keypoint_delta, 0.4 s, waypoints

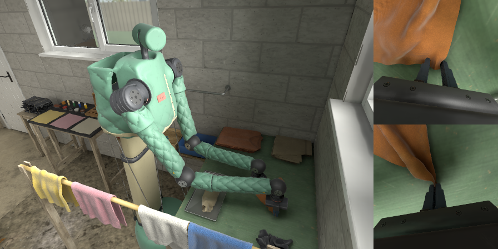R 440 1140 828, 10 99 -4, 92 -10 -38, 3. L 379 1161 1021, 4 100 1, -94 4 -35, 26. Base. Camera 1974, -3 53 85, 100 6 0

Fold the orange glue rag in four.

R500500500496501502504500498 L501500500504500503493501498 B500500500
